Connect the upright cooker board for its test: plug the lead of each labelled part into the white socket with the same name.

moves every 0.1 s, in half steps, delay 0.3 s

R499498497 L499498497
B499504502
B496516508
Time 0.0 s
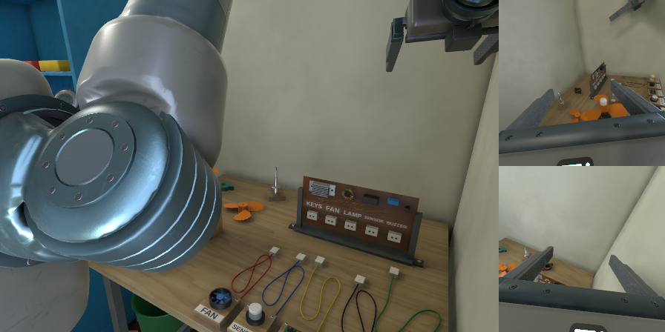C519 R581495391531541586595492469128e491440372 L446534450598520499498503400128e326574414

B491531515
B487545521
B485554526
B484558528
B485555527
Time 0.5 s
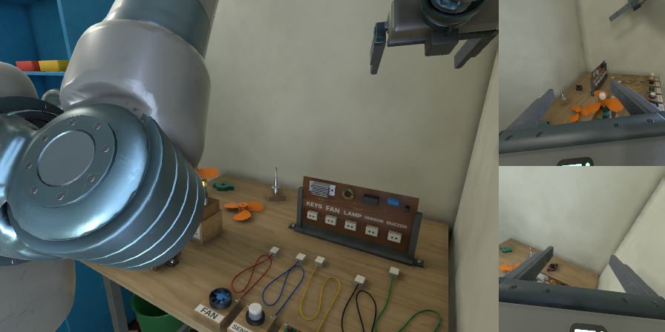C519 R572497395528541587596493472128e483439373 L434534451598521502501503400128e317574412

B487547523
B490534517
B494519510
hold
hold
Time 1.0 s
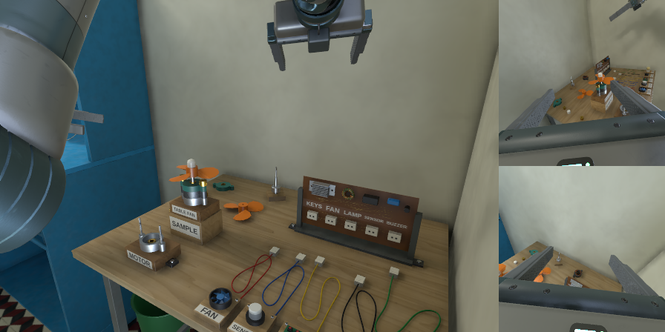C519 R531495409521541589598492481128e447440379 L389534452597520511510503401128e278574402

L507500500
hold
hold
hold
hold
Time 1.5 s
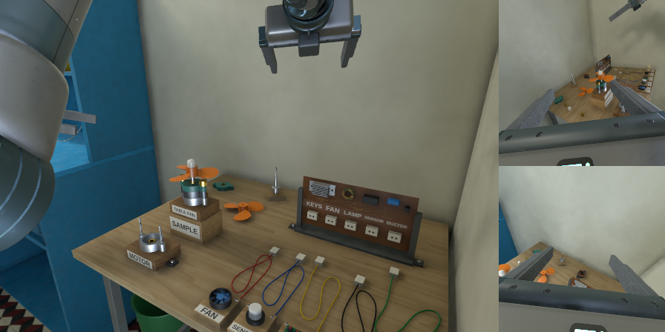C519 R529496410520541589598492482128e441440379 L387534451597520512511503401128e272574400

hold
hold
hold
hold
hold
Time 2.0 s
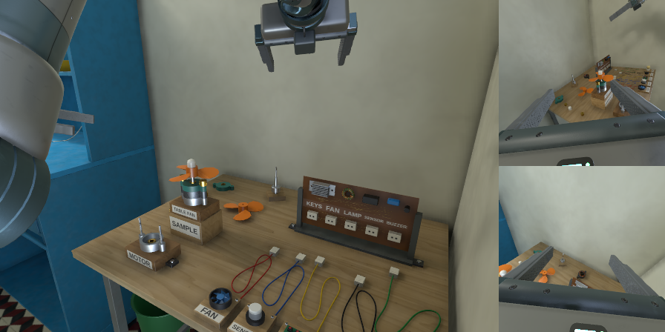C519 R528495410520541589598492482128e441440379 L385534451597520512511503401128e271574399

R513524489496504502487
R529552478490508506474
R550586466483514509500
R566608455477518512487
R575622446472524516500
R578626441468526519486
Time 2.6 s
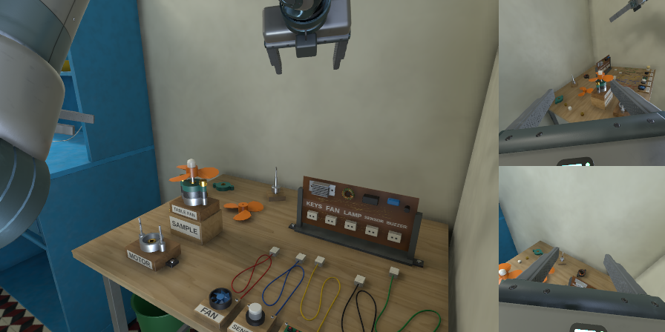C519 R529498409521542588598493481102e442441380 L385534451597520512511503401128e271574400

R580626438466528519500
R580624438463530520487
R580624438463530520500
R580624438466530519487
R577624439467526518500
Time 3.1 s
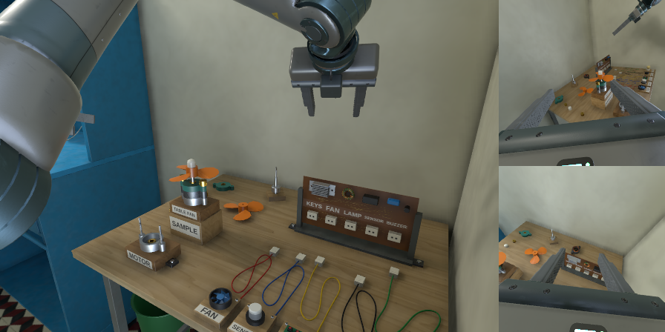C519 R543521399527560575594498467075e456450387 L386534451597520512511503401128e271574400

R575624439470524515487
R572624444478518510500
R567626449487512506500
R561628455
R555630460
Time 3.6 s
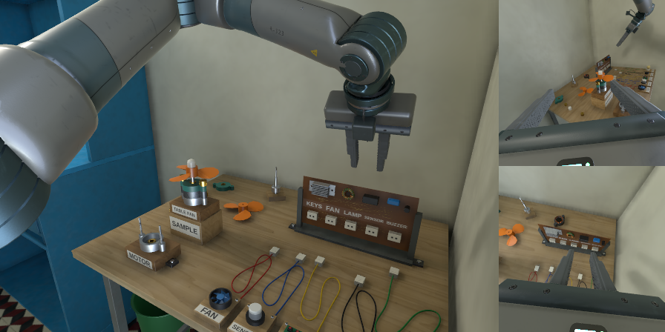C519 R559546388530579553587501450036e470466393 L386534451597520512511503401128e271574400

R545632466
R536630474
R522612483
R510588490
R504554493
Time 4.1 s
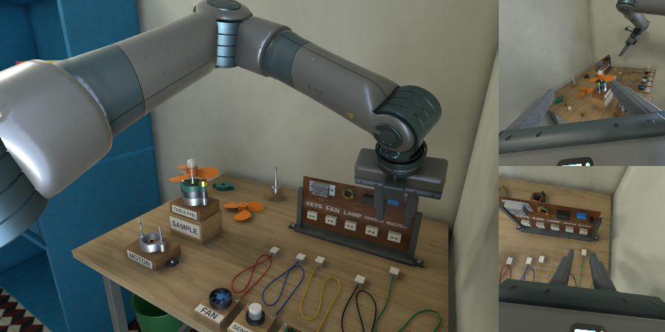C519 R571572379529583547584501446036e488483393 L386534451597520512511503401128e271574400

hold
hold
hold
hold
hold
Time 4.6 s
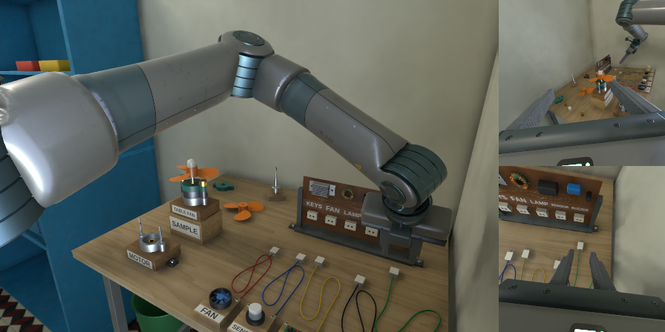C519 R575590377530583547584500446036e495495392 L386534451597520512511503401128e271574400

hold
R497496498
R497494498
hold
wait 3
R503516511
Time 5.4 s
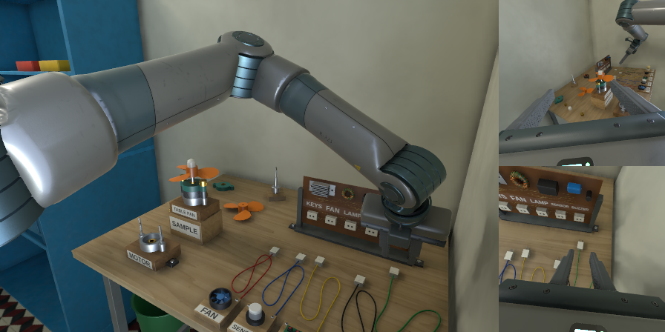C519 R574589377530583547584500446036e495495392 L386534451597520512511503401128e271574400

R508534523500502500500
R514558536
R519572543
R520576542500502500500
R519570534
R515554525
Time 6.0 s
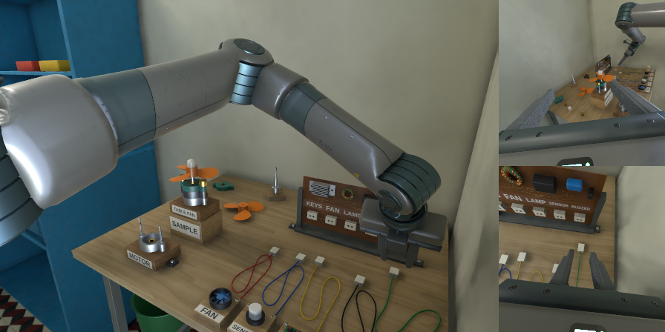C519 R576595381530583547584500445036e495498393 L386534451597520512511503401128e271574400

R510538515
R504522509
hold
hold
hold
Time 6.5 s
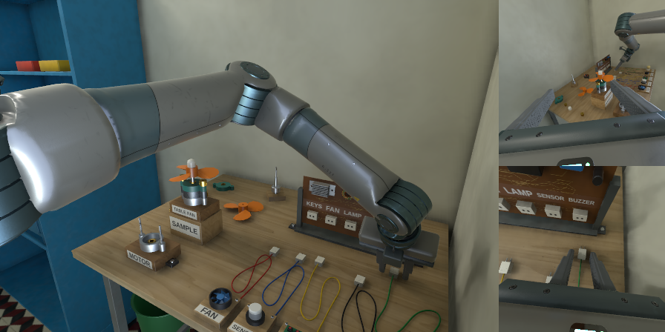C519 R579608387530583546583500445036e496508393 L386534451597520512511503401128e271574400

R499496497500500500464
hold
hold
R498498499
hold
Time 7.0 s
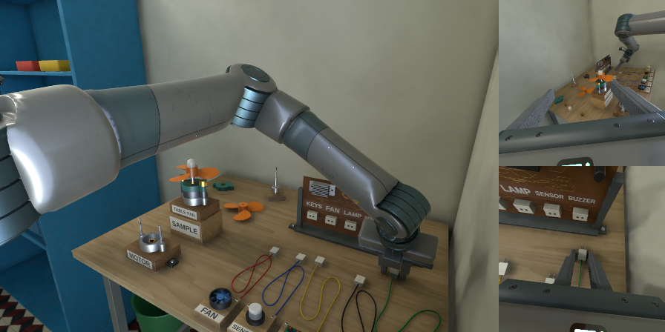C519 R580609387530583546583500445017e496509393 L386534451597520512511503401128e271574400

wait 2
R493474500
R484452507e478462510
R461432524e456442521
R436428539500498500500
R413438558
R403452571
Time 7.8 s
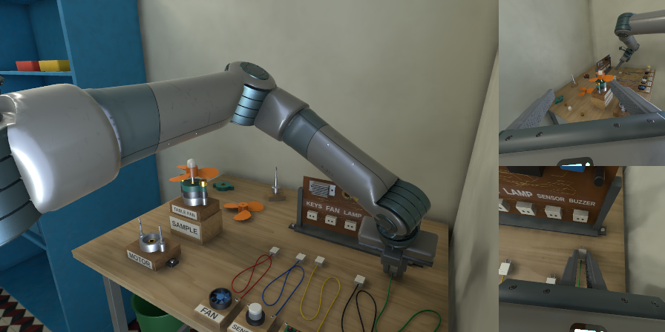C519 R579606388530583546583500445017e495507394 L386534451597520512511503401128e271574400

R410470580500498500500
R426484580
R454494571500498500500
R479500557
R495502536
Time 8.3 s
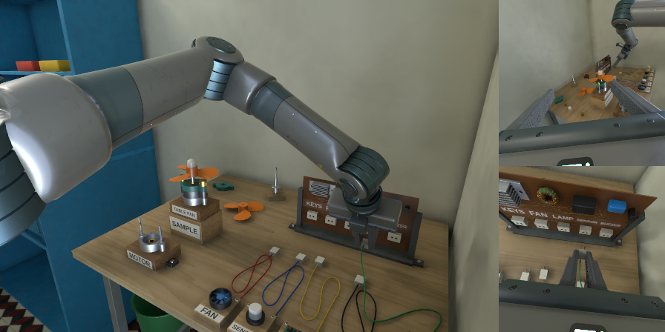C519 R564595399530583546584500445017e479496401 L386534451597520512511503401128e271574400

hold
hold
hold
hold
R502496501
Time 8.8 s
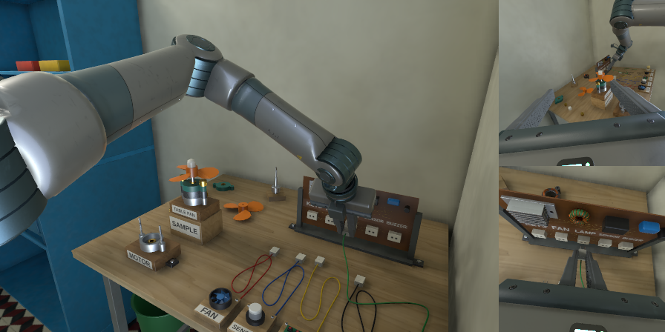C519 R559595410530583546584500446017e470496404 L386534451597520512511503401128e271574400

R506496506
R508496509
R509498512
R508498514
R508496514503500499500
R507496516504498498500
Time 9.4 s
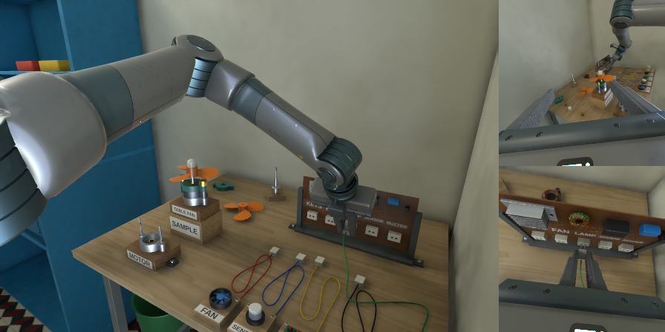C519 R559595411530583546584500446017e471496404 L386534451597520512511503401128e271574400

R509496521506498497500
R509496524507498495500
R510496527510500494500
R512494530
R513494533510498494500
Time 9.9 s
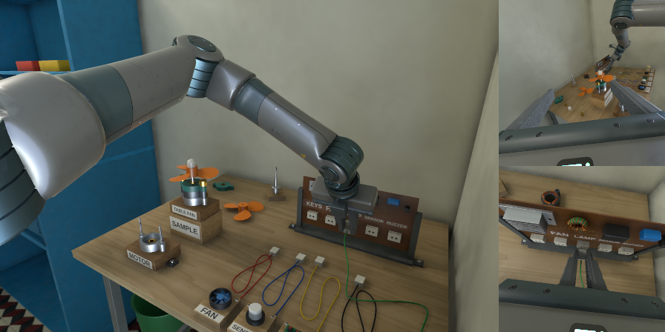C519 R560595412529584546584500446017e471496404 L385534451597520512511503401128e271574400

R509494528
R508494526
R506494517505500499500
R505496507501500498500
R502496501500500500500
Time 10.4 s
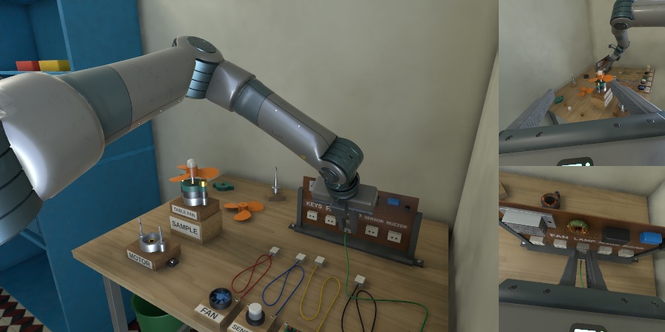C519 R561595413530583547584500446017e471497404 L385533451597520512511503401128e272574400

R498496496
R498496496
hold
hold
hold
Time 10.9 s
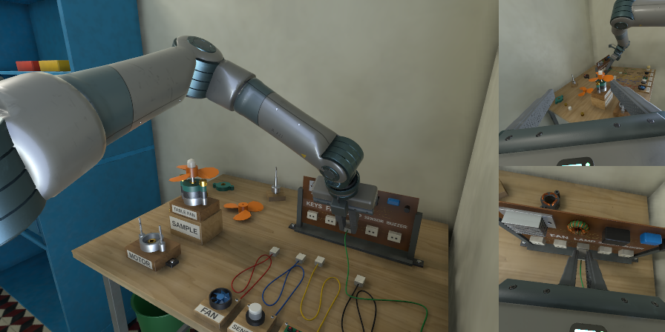C519 R561595414530584546584500446017e471496404 L386534451597520512511503401128e271574400

R497496498500500500519
hold
hold
hold
R496488491
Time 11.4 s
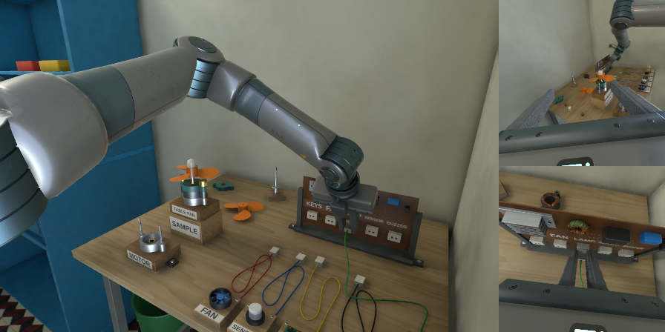C519 R561595414530583547584500446031e471496404 L386534451597520512511503401128e271574400

R489470475
R482456448
R477454417
R475466388
R479480372499500502500
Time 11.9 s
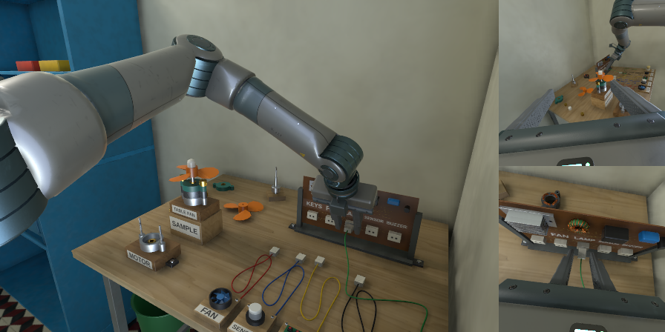C519 R560594412530583547584500446036e470495404 L386534451597520512511503401128e271574400

R482498367
R484518368
R487534384
R489544408
R491540439
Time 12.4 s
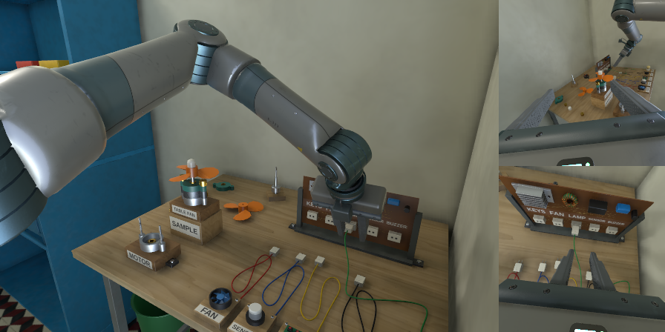C519 R556588392530583546584500446036e475489401 L385534451597520512511503401128e271574400

R494526466
hold
hold
hold
hold
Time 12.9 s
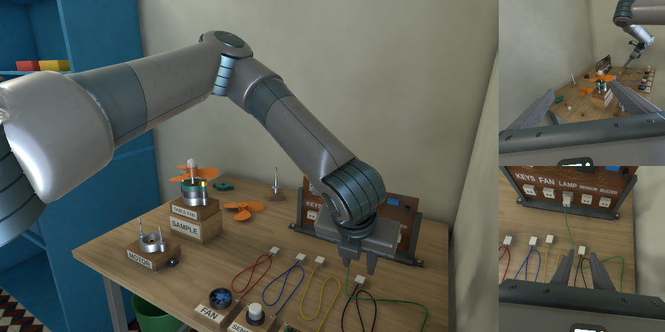C519 R554595375530583546584500446036e486495398 L386534451597520512511503401128e271574400

R503512506500502500500
R507526516500506500500
R512542523499508502500
R515550525500508500500
R515550522498506499500
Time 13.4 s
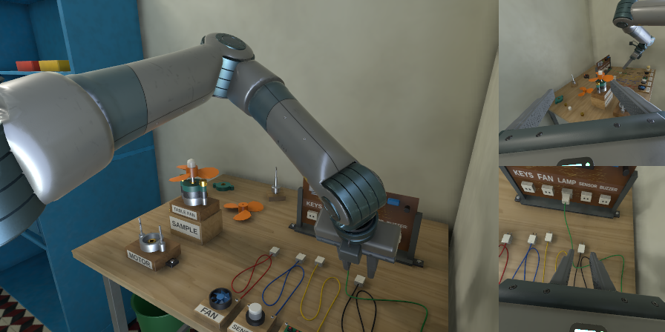C519 R554596375530584546584500446036e486496398 L386534451597520512511503401128e271574400

R512546519
R510536515500502500500
R507526508
hold
hold
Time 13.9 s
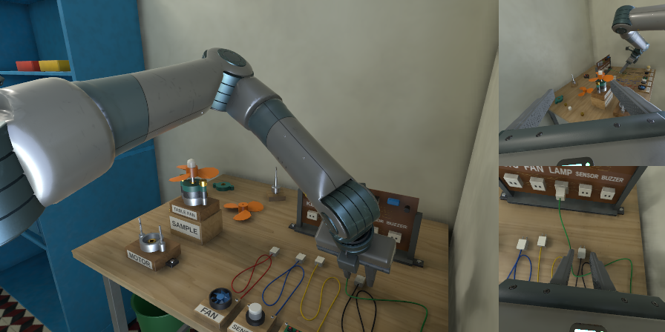C519 R557606380532584544582500442036e485502399 L386534451597520512511503401128e271574400

hold
R500502500500500500464
hold
hold
hold
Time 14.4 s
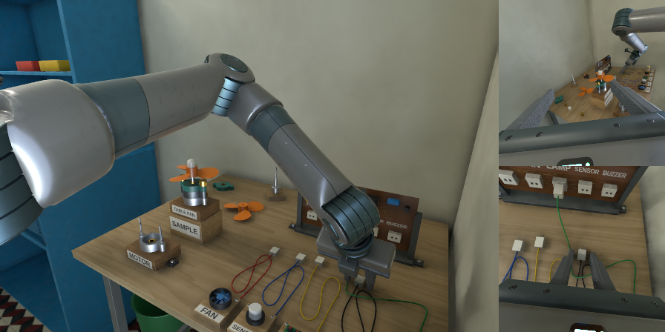C519 R558608381531584544581500442036e486505399 L385534451597520512511503401128e271574400

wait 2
R500478496498500499500
R500454496
R501422498498498499500
R505400503
R530398513500496500500
R557410526500496500500
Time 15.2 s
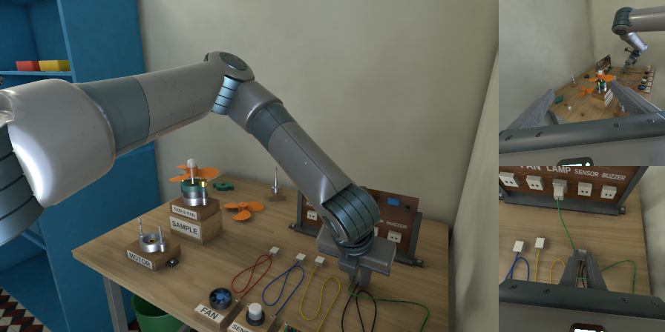C519 R558606381531584544581500442017e485503399 L386534451597520512511503401128e271574400

R585446540500494500500
R601480549500494500500
R594514552
R577534551
R552536546501498498500
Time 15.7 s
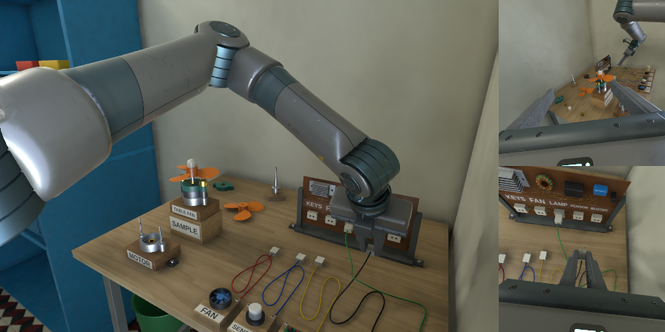C519 R565589385530584544583500444017e485490397 L385534451597520512511503401128e271574400

R533528538
R518514524
hold
hold
hold
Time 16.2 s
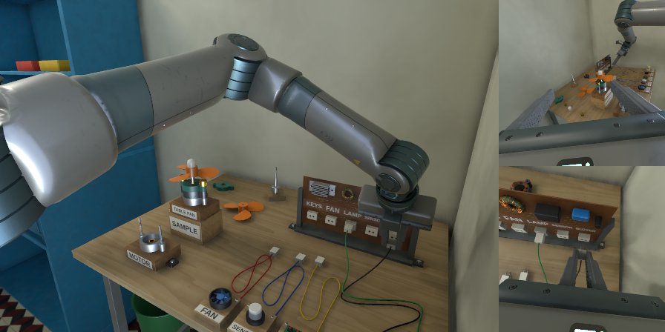C519 R580594395529585545584500446017e492497394 L386534451597520512511503401128e271574400

R498498499
hold
R499498502
R501498505503500499500
R506498510
R507496511
R508496514
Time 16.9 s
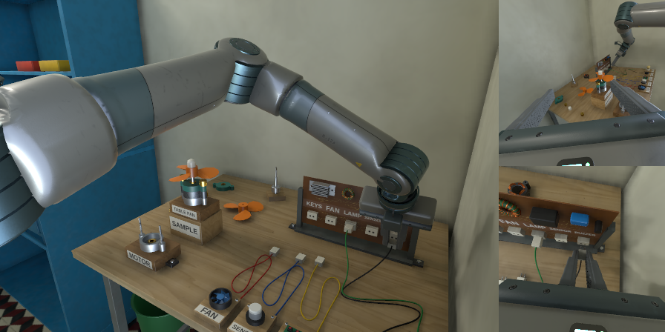C519 R581595396529584545584500446017e492498394 L386534451597520512511503401128e271574400

R506498513501500498500
R507496516504500498500
R507496520505500496500
R508496523506500497500
R508496526507498495500
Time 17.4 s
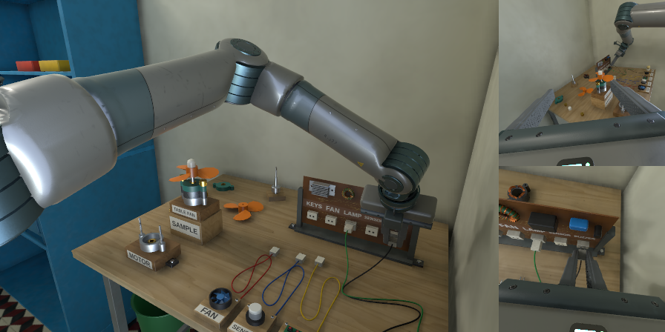C519 R582595398529584546584500446017e493498394 L386534451597520512511503401128e271574400

R509496528509498496500
R508496530510498494500
R508494530
hold
R508496523506498497500
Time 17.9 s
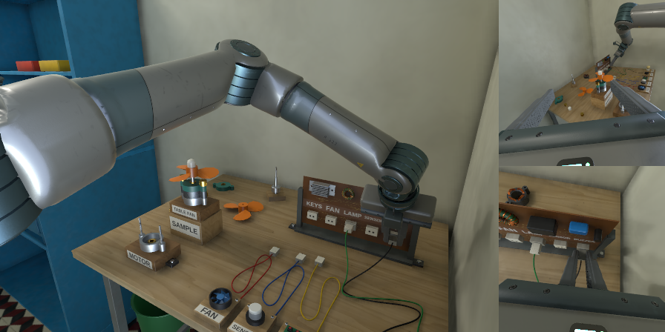C519 R583595400530583547584500446017e493499394 L386533451597520512511503401128e271574400

R506496513501500498500
R503496502500500500500
R499498497500500500500
R498498496
hold
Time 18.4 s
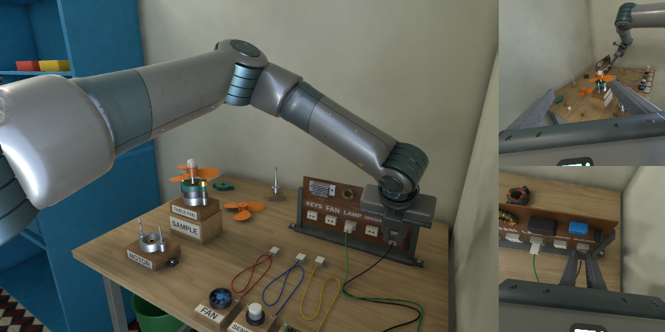C519 R583595400530584546584500446017e493499394 L385533451597520512511503401128e272574400

R497498498
hold
hold
R497498498500500500519
hold
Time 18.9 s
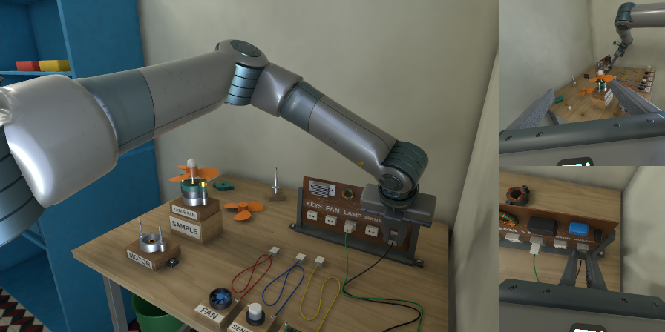C519 R583595400529584546584500446017e492499395 L386534451597520512511503401128e271574400

hold
hold
R493486492
R483468481
R457454475
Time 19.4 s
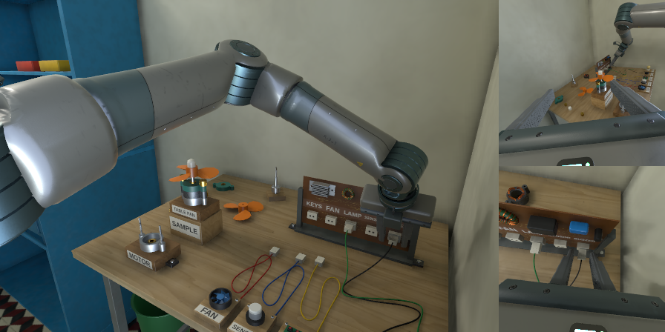C519 R583595399530584546584500446036e492499394 L386534451597520512511503401128e271574400

R426452473
R395462481
R374478489499502502500
R366490496
R362498499
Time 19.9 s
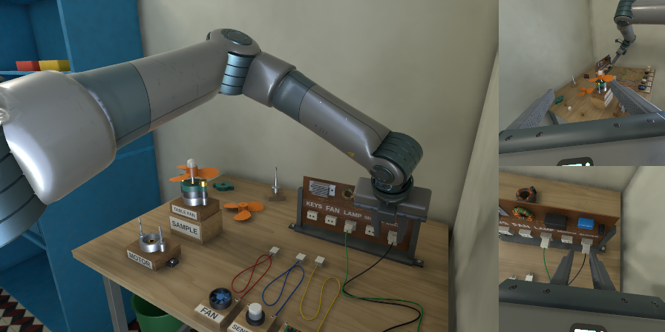C519 R576589396530584546584500446036e489494395 L386534451597520512511503401128e271574400

R363500501499502502500
R363500501
R366508501497502501500
R371522499
R390538499
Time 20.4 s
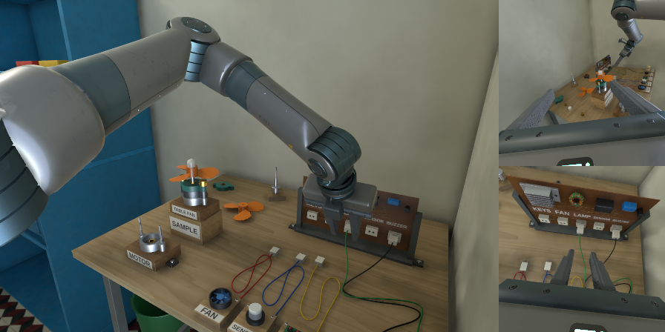C519 R550587396530584545583500445036e470488403 L386534451597520512511503401128e271574400

R415548499
R445542498
R470528499
hold
hold
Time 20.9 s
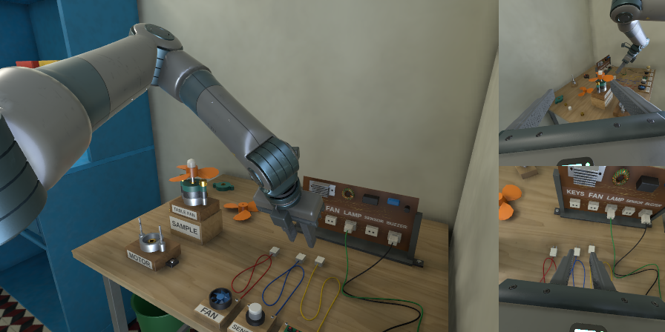C519 R527593396531584544583499444036e450490408 L385534451597520512511503401128e271574400

R499500497
hold
hold
hold
hold
R502500497
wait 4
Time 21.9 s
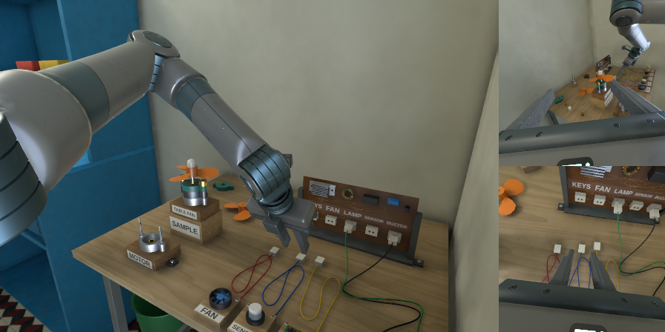C519 R525596396530585544583499444036e448493409 L385534451597520512511503401128e271574400

R507518508
R512538519501500503500
R519556527
R518562529
R516554523
R512542516
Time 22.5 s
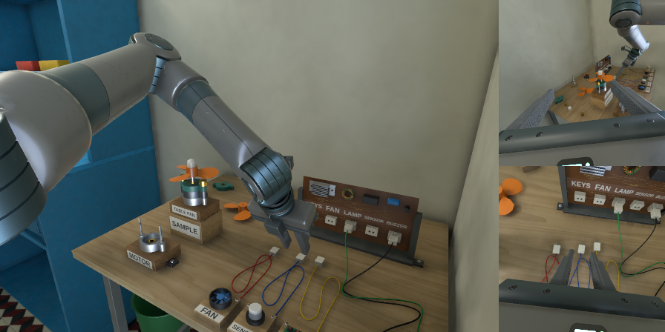C519 R526598397530585544583500444036e449495409 L385534451597520512511503401128e271574400

R507524508
hold
R500502500
hold
R499498497500500500464
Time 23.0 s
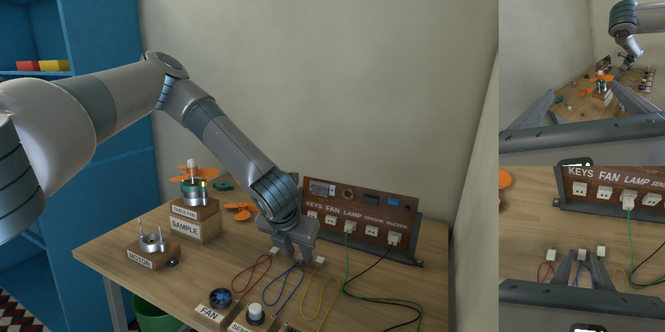C519 R529608402529585544583501444036e451503410 L386534451597520512511503401128e271574400

hold
hold
hold
hold
hold
